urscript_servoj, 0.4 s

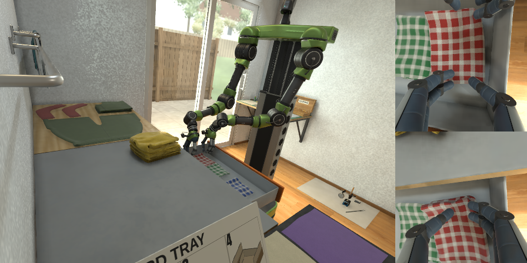R joints 0 13 67 52 -69 76, 602 -119 770, 26 14 -95, -8 -98 -17, 25, tips 0 -22 145, 12 20 146, -12 20 147. L joints -43 8 78 18 -56 114, 462 -107 770, 33 14 -94, -8 -98 -17, 25, tips 0 22 146, 12 -21 146, -12 -20 147. Torso joints 678. Base. Camera 1382 752 1382, -64 -67 -36, -75 65 12
servoj([-0.0024, 0.2335, 1.1750, 0.9147, -1.2086, 1.3303]) # right
rq_move(204) # right
set_thumb([0.000, -0.022, 0.145]) # right
set_index([0.012, 0.020, 0.146]) # right
set_middle([-0.012, 0.020, 0.147]) # right
servoj([-0.7465, 0.1323, 1.3686, 0.3066, -0.9751, 1.9910]) # left
rq_move(204) # left
set_thumb([0.000, 0.022, 0.146]) # left
set_index([0.012, -0.021, 0.146]) # left
set_middle([-0.012, -0.020, 0.147]) # left
set_torso([0.678])
set_base([0.000, 0.000, 0.0000])

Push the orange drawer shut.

servoj([-0.0006, 0.2288, 1.1939, 0.9107, -1.2186, 1.3411]) # right
rq_move(208) # right
set_thumb([0.000, -0.021, 0.146]) # right
set_index([0.012, 0.020, 0.147]) # right
servoj([-0.7466, 0.1298, 1.3829, 0.3040, -0.9862, 1.9952]) # left
rq_move(208) # left
set_index([0.012, -0.020, 0.147]) # left
set_middle([-0.012, -0.019, 0.147]) # left
